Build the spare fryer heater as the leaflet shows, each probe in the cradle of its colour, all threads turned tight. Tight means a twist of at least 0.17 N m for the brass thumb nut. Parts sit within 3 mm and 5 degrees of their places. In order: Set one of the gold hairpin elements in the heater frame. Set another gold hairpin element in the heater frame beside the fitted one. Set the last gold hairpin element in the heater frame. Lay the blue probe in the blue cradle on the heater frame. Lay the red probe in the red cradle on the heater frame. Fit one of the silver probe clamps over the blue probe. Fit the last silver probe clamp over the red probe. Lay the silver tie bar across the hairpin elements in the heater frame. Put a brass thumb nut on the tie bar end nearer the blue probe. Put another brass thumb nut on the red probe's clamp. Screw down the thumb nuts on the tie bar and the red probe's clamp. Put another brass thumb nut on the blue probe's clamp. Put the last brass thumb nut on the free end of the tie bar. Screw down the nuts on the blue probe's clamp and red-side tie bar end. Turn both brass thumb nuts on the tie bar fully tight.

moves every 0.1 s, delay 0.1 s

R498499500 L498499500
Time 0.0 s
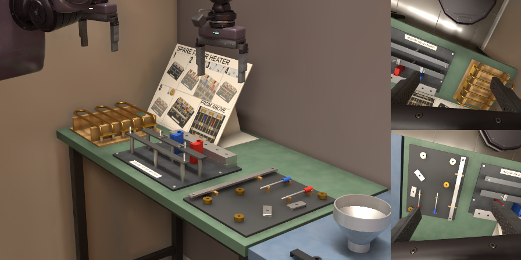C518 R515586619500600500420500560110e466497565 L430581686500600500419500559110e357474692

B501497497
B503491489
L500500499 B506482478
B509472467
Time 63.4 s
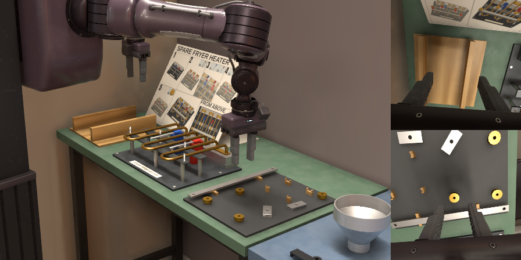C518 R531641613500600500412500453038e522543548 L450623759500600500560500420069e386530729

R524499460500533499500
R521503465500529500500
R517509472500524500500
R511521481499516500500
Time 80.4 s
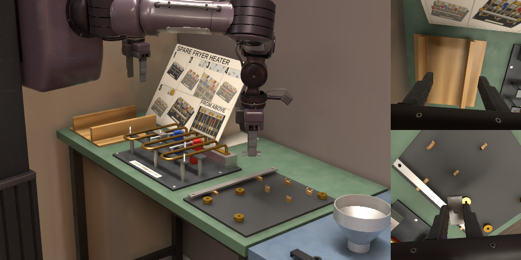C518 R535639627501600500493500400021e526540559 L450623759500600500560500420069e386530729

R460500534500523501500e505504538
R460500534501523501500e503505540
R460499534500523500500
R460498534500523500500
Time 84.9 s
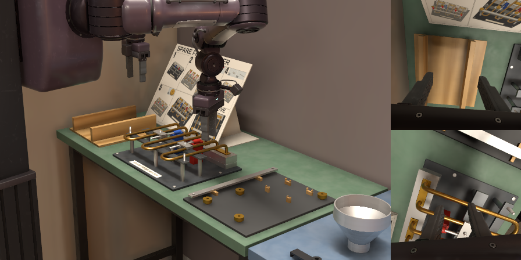C518 R512640659500600500463500407036e527540595 L450623760500600500560500420069e386530729

R548500484500459500500
R549499486501459500500
R545499486500462499500e500491496
R540500488500466499500e499491502
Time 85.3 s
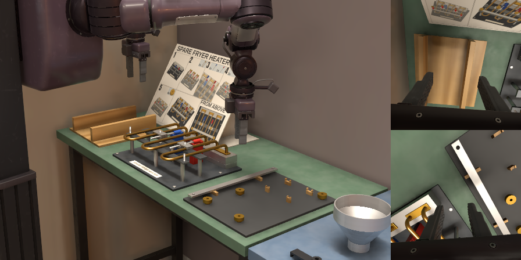C518 R534640652500600500524500403036e528536587 L450623759500600500560500420069e386529729

R532508490500472500500
R524515492500480500500e500511506
R513519495500489499500e501517505
R504518498501496499500
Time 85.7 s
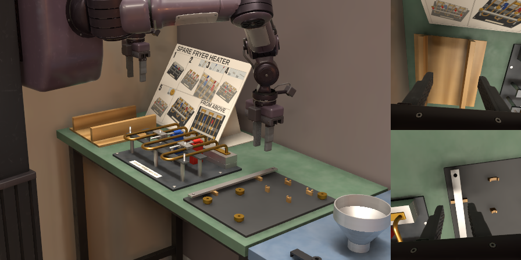C518 R548645648500600500558500418036e528536587 L450623759500600500560500420069e386529729

R499510499
R499502499
hold
hold
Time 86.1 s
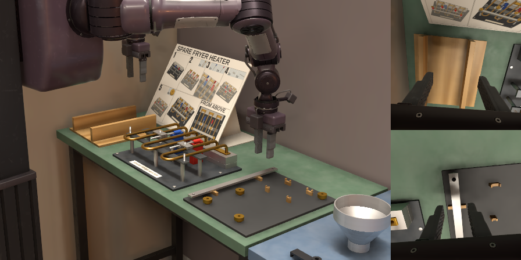C518 R548649648500600501559500420036e528539587 L450623759500600500560500420069e386529729

hold
hold
hold
R498499500
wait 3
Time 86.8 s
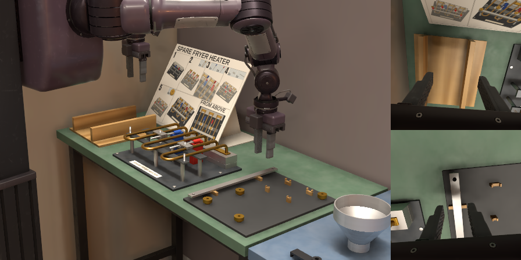C518 R548649649500600501559500420036e528539588 L450623759500600500560500420069e386529729

R489502491
R477506482500499500500
R467509474
R461512470
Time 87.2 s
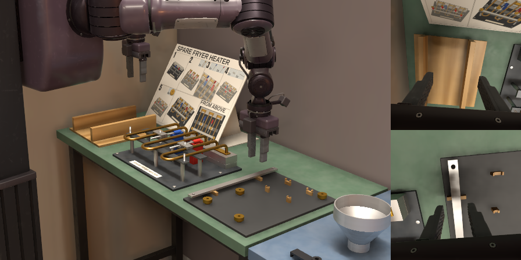C518 R541651644500600501560500420036e528539583 L450623759500600500560500420069e386529729

R465516472e500513480
R472520478e499516487
R484521488
R494518496
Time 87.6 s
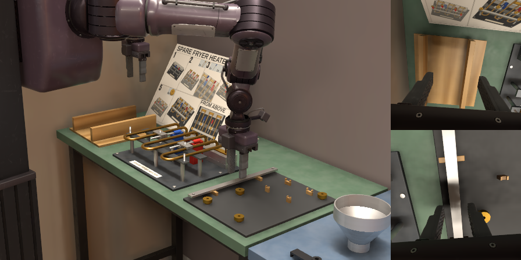C518 R527659633500600501560500420036e528544573 L450622759500600500560500420069e386530729

R498511499
hold
hold
hold
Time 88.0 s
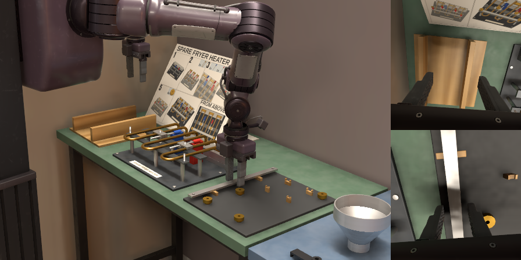C518 R527663633500600501560500420036e528547574 L450623759500600500560500420069e386529729

hold
R500499499500500500464
hold
hold
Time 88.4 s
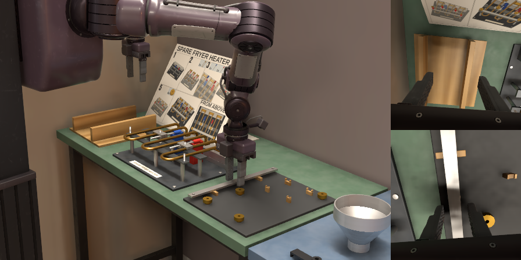C518 R527663632500600501560500420036e528546574 L450623759500600500560500420069e386529729

hold
hold
hold
R499497500
R499486500
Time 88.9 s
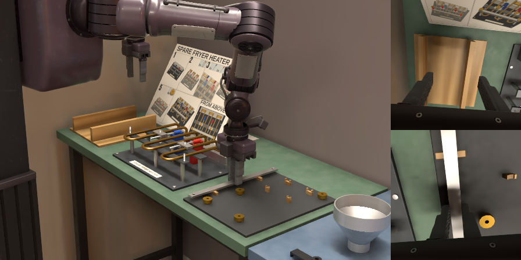C518 R527663632500600501560500420018e528546574 L450623759500600500560500420069e386529729

R499472500
R499459499
R497452500
R490456506
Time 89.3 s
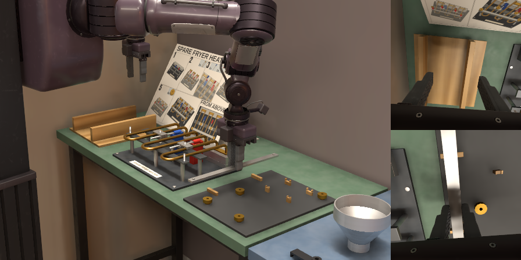C518 R527650632500600501560501420018e528542569 L450623759500600500560500420069e386529729

R480466512
R470481518499502500500e502493523
R465493522499505500500e502498533
R467498520500511500500e501502529
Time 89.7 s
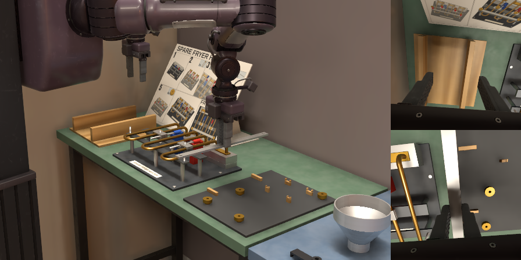C518 R517638639500600500558500419018e528537571 L450623759500600500560500420069e386529729

R471499517501518500500e500502525
R473498515500524500500
R473498516500528500500
R472499516500530500500
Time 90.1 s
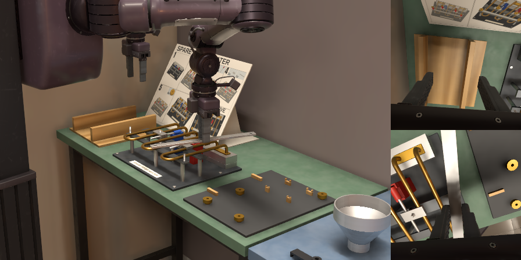C518 R504638647501600500530500405018e528538583 L450623759500600500560500420069e386529729

R472499517500531501500
R472499516500531501500
R472499516500530500500e493506529
R472498516500530500500e491498532
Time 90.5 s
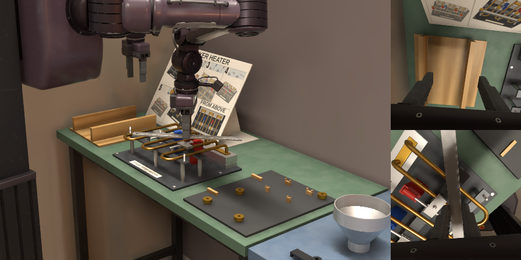C518 R492638655500600500483500402018e527542594 L450623760500600500560500420069e386529729

R472498515500531500500e490499530
R473498516500531500500e489497529
R473500515500530500500e487495530
R475502514501526500500
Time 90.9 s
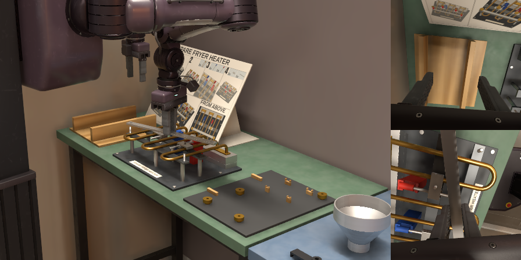C518 R480638663500600499439500421018e522542608 L450623760500600500560500420069e386529729

R478505513501520500500
R483510509500512500500
R489512505500505500500
R494507502
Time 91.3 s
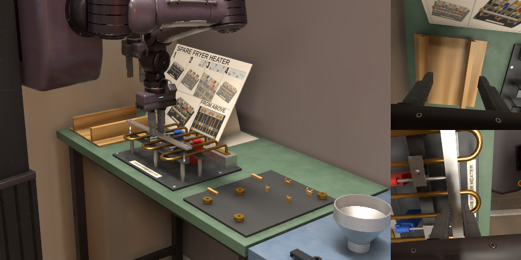C518 R471642668500600499421500439018e517544618 L450623760500600500560500420069e386529729

R498501500
hold
hold
R500499498500501500500
